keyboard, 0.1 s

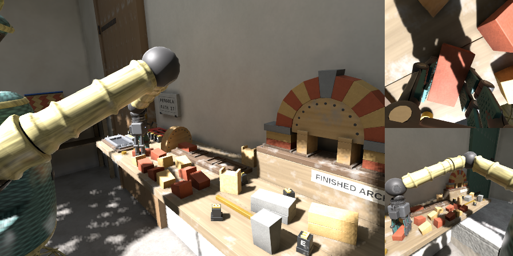R -277 368 1150, 0 100 0, -16 0 -99, 48. Camera 1246, -2 23 97, 100 7 0

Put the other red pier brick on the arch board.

> r5 x12
